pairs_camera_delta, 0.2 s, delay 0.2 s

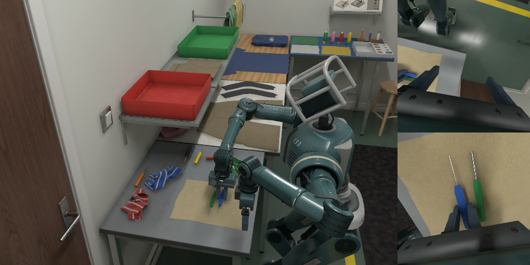R 103 283 1613, 2 86 51, -97 -10 22, 18. L 171 292 1296, 3 86 51, -22 50 -84, 110. Base. Camera 1095, -3 -86 -51

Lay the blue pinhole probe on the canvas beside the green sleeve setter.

R: position x=+1 y=+10 z=+6 rotation rx=+0.0 ry=-0.1 rz=+0.0 grip=-3 | base forward=+0 left=+0 turn_left=+0.0
